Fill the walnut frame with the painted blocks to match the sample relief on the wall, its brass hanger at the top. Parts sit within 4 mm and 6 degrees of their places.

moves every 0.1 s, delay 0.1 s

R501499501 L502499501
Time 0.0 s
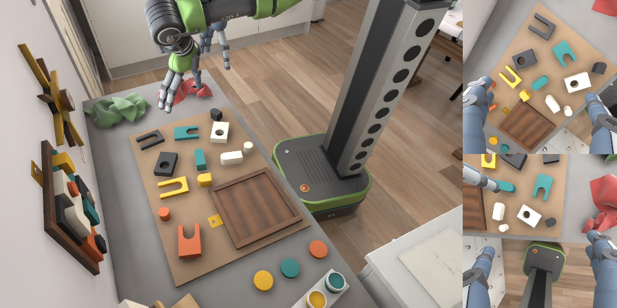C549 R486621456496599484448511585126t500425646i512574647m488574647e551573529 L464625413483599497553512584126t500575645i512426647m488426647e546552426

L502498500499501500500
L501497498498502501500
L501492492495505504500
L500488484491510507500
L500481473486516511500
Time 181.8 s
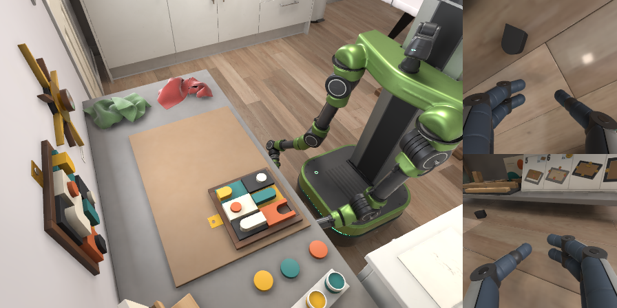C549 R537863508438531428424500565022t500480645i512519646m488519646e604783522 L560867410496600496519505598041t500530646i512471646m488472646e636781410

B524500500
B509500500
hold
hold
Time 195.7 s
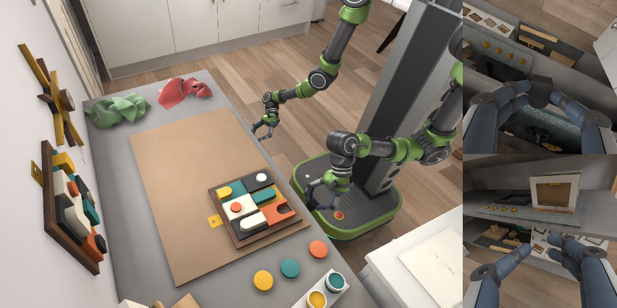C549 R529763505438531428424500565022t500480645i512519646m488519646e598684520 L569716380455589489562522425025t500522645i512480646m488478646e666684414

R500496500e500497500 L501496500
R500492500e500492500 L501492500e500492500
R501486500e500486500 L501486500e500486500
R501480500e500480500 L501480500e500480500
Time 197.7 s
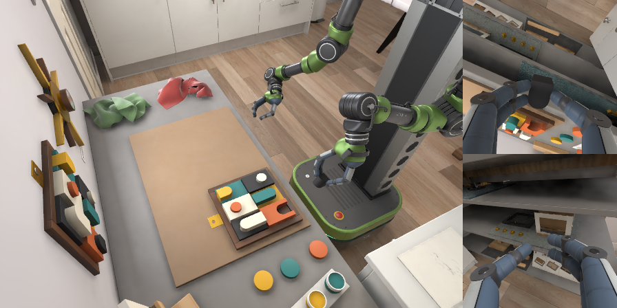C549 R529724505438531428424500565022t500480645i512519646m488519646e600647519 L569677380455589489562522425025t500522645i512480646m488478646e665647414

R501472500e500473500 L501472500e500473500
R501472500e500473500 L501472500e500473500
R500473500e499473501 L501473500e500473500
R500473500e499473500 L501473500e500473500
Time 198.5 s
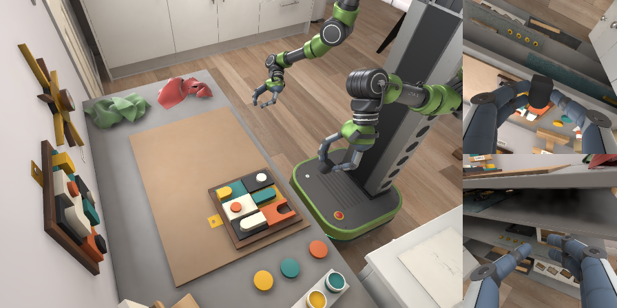C549 R529707505438531428424500565022t500480645i512519646m488519646e599629519 L569660380455589489562522425025t500522645i512480646m488478646e665629414

hold
R501497500
hold
R501498500
hold
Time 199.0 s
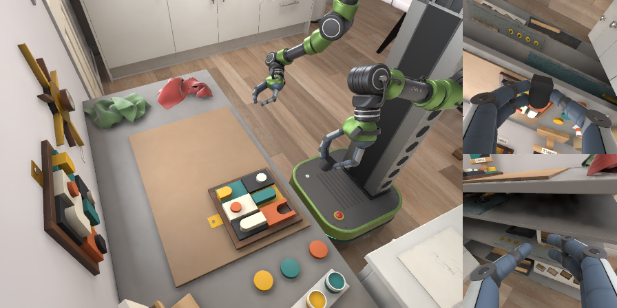C549 R529705505438531428424500565022t500480645i512519646m488519646e598626520 L569658380455589489562522425025t500522645i512480646m488478646e666626414

hold
hold
L498499498500500499500
L494499495501501498500
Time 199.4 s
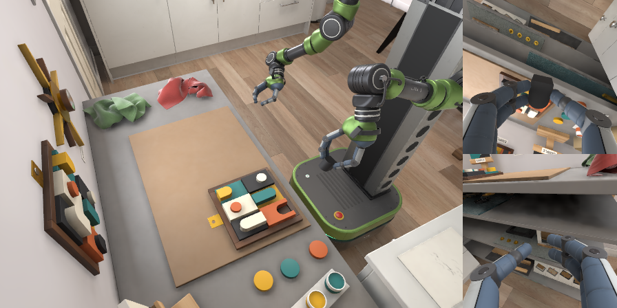C549 R529705505438531428424500565022t500480645i512519646m488519646e598626520 L569658380456589489562522425025t500522645i512480646m488478646e665626414

L484499487502503493500
L472499478503505488500
L457499466504507483500
L446501458505508479500
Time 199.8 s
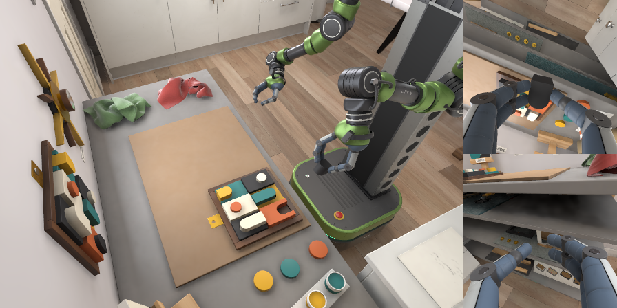C549 R529705505438531428424500565022t500480645i512519646m488519646e598626520 L561659374465594493561517422025t500522645i512480646m488478646e650627411

L441508453506509477500
L441516453506510477500
L450524460506509480500
L461528468505507485500
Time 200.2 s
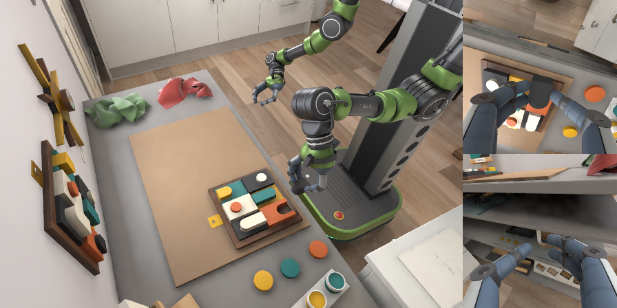C549 R529705505438531428424500565022t500480645i512519646m488519646e598626520 L542664359491600503555507417025t500522645i512480646m488478646e619619400

L476524480503505491500
L488517489
L496509496500501498500
L499503499
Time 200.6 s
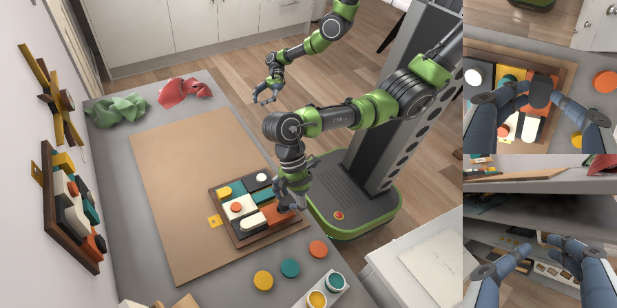C549 R529705505438531428424500565022t500480645i512519646m488519646e599626520 L536670354500600506552505415025t500522645i512480646m488478646e608613395

L500501500500500500500
hold
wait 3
L502500500
L502503500
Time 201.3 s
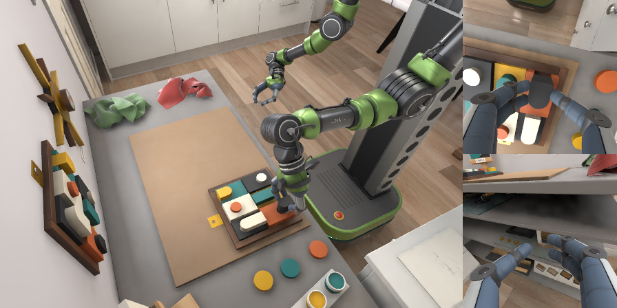C549 R529705505438531428424500565022t500480645i512519646m488519646e598626520 L535671354500600506552505415025t500522645i512480646m488478646e608613395

L502505500
L501507500
L501507500
L500507500
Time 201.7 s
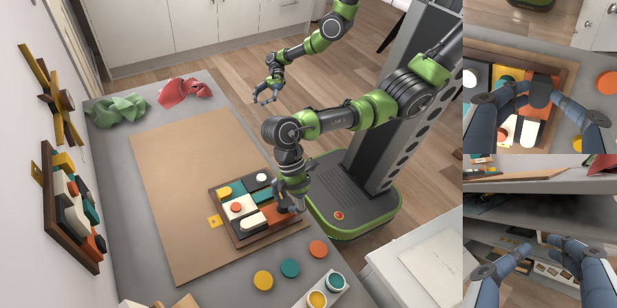C549 R529705505438531428424500565022t500480645i512519646m488519646e598626520 L536673354500600506552505415025t500522645i512480646m488478646e608613395

L500507500
L500506500
L500505500
hold
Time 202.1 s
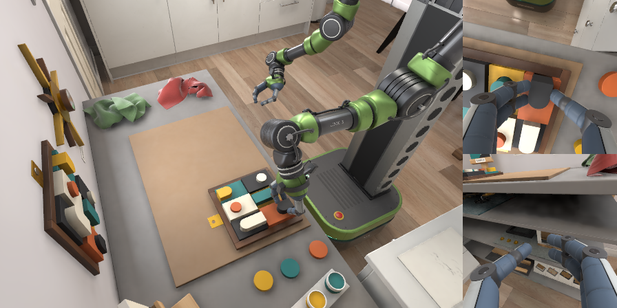C549 R529705505438531428424500565022t500480645i512519646m488519646e598626520 L535676354500600506552505415025t500522645i512480646m488478646e607613395

L501501500
hold
L502500500
hold
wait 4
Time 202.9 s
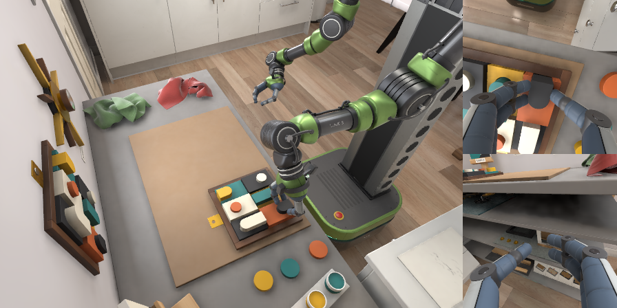C549 R529705505438531428424500565022t500480645i512519646m488519646e598626520 L536676354500600506552505415025t500522645i512480646m488478646e608613395

L502499500
hold
Lt500489496i500508498
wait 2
L501500500
hold
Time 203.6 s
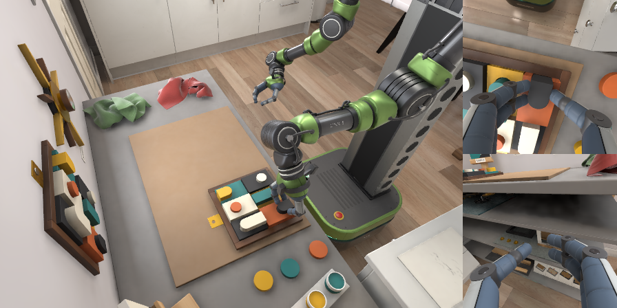C549 R529705505438531428424500565022t500480645i512519646m488519646e598626520 L536676354500600506552505415025t500521645i512479646m488478646e608613395

L500500500
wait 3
Lt500492497i500507498m500507498
L501498500t500497499i500502499m500502499
L501495500t500501500i500499500m500499500
L502489501t500502500i500498500m500498500
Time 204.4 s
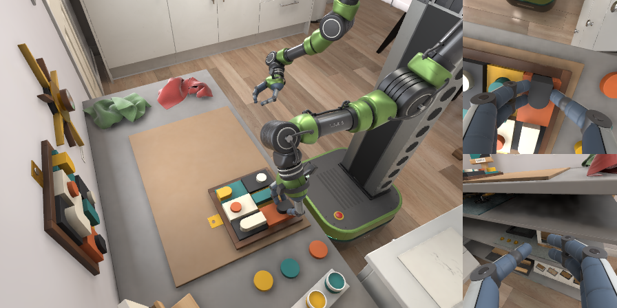C549 R529705505438531428424500565022t500480645i512519646m488519646e598626520 L535676354500600506552505415027t500522645i512479646m488477646e608613395

L505474502499500502500t500503500i500497500m500497500
L510458504497500506500t500504500i500496500m500496500
L519446509494500512500t500508500i500492500m500493500
L529440514491500518500m500495500
